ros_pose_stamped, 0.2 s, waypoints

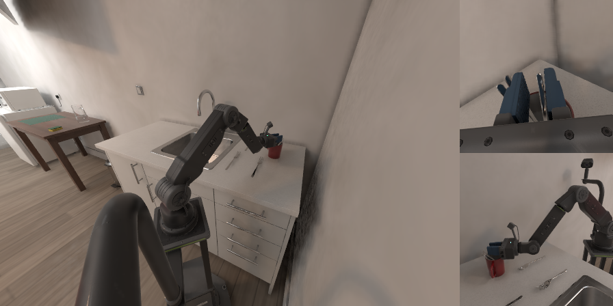R 603 278 129, 100 9 -2, 9 -100 0, 22. Camera 50 -415 502, 29 82 -50, 94 -33 0
pose: {position: {x: 0.6028, y: 0.2778, z: 0.1291}, orientation: {x: -0.713, y: -0.033, z: -0.700, w: 0.032}}
gripper: {position: 0.0216}

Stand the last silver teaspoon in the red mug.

pose: {position: {x: 0.5929, y: 0.2771, z: 0.1351}, orientation: {x: -0.713, y: -0.033, z: -0.700, w: 0.032}}
gripper: {position: 0.0246}
